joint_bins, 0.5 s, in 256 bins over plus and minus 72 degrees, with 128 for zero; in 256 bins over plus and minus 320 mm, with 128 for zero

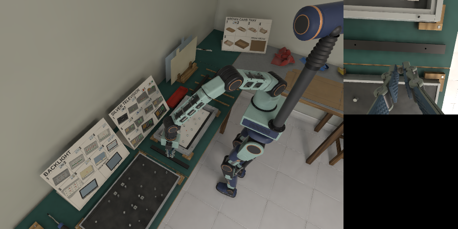R joints -60 58 -7 76 8 46 123, 369 495 93, 0 1 -100, -95 -31 0, 11. Torso joints 444. Base. Camera 15 1049 1226, 34 -55 -76, -84 -54 0

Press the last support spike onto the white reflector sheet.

129 125 129 135 128 125 125 0 128 128 128 128
